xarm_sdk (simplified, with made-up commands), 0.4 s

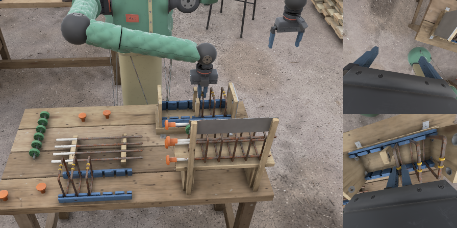R 664 234 167, 0 0 -100, 6 100 0, 11. L 556 606 329, 0 0 -100, 0 -100 0, 110. Base. Camera 1837 -66 1154, -73 10 -68, 13 99 2
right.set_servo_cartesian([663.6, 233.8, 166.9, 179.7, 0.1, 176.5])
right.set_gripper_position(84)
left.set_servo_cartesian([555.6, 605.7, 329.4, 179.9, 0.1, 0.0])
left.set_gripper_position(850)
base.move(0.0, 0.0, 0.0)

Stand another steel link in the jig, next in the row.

right.set_servo_cartesian([663.5, 234.1, 164.6, 179.7, 0.0, 176.5])
right.set_gripper_position(0)
left.set_servo_cartesian([555.6, 605.5, 329.4, 179.9, 0.1, 0.0])
base.move(0.0, 0.1, 0.0)
